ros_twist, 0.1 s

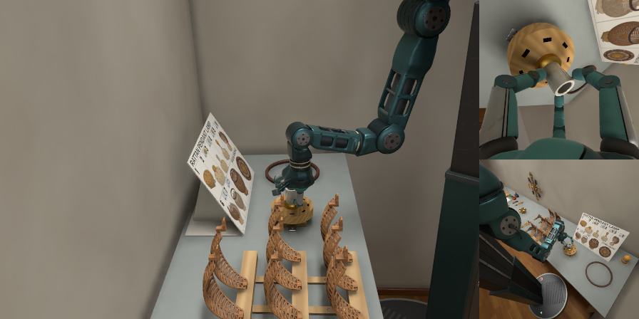R 352 228 110, 47 -36 -81, 63 -50 59, 50, tips 0 -33 152, 29 17 153, -29 17 152. Base. Camera -406 1245 855, 62 -65 -44, -74 -67 -7

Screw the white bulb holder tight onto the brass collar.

twist: {linear: {x: -0.004, y: -0.008, z: -0.004}, angular: {x: 0.03, y: -0.01, z: 2.09}}
gripper: {position: 0.050}
thumb: {thumb_x: 0.000, thumb_y: 0.000, thumb_z: 0.000}
index: {index_x: 0.000, index_y: 0.000, index_z: 0.000}
middle: {middle_x: 0.000, middle_y: 0.000, middle_z: 0.000}
cmd_vel: {linear: {x: 0.000, y: 0.000}, angular: {z: 0.00}}
